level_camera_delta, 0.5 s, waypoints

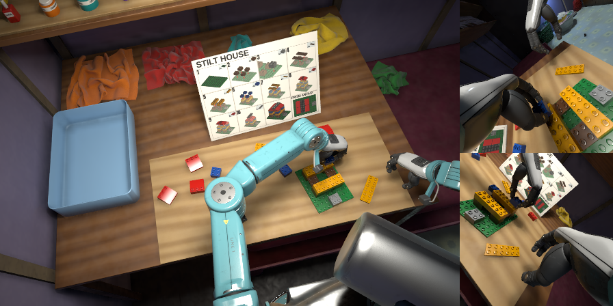R 448 971 407, 0 100 0, -42 0 91, 47, tips 15 16 125, 24 78 126, 6 78 125. L 253 979 482, 0 100 0, -93 0 -37, 25, tips 16 -26 124, 24 -67 125, 7 -66 125. Base. Camera 1851, -6 89 46, 100 7 0

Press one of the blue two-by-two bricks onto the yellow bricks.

R500500500500500500501t500500500i500500500m500500500 L502501497500500500486t504462483i497519493m499519492 B500500500
